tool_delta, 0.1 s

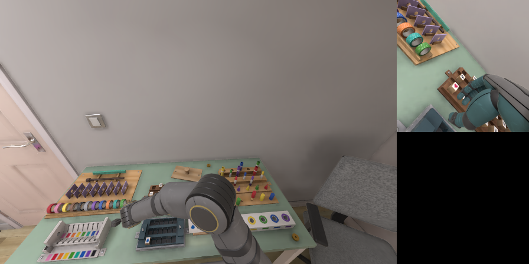R -237 642 325, 0 100 -1, -11 1 99, 26, tips 13 20 104, 18 59 105, 3 59 105. Base. Camera 723, 0 53 85, 100 0 0

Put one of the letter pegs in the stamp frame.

R509572501500501503501t500500500i500500500m500500500 B500500500
